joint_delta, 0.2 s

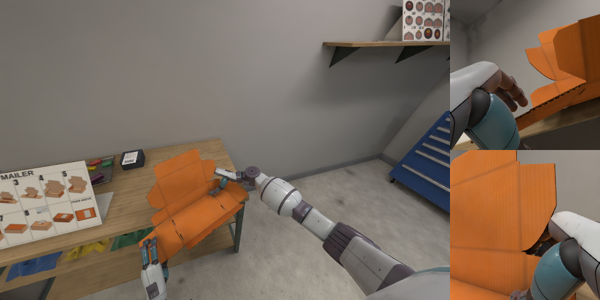R joints 40 33 -36 79 121 -47 -46, 694 -71 877, -12 80 -59, 73 47 49, 52, tips 22 22 153, 31 95 155, 6 95 154. L joints -13 20 -24 108 -119 -51 136, 468 179 822, 93 7 -35, -32 -24 -91, 76, tips 21 -10 154, 30 -105 155, 6 -108 155. Torso joints 540. Base. Head -15 37. Camera 147 -23 1533, 77 -21 -60, -26 -97 0

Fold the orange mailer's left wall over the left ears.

R494496503497500501486518t490482500i500500500m500500500 L508507466487429443505499t500499500i500502500m500503500 T499 B500500500
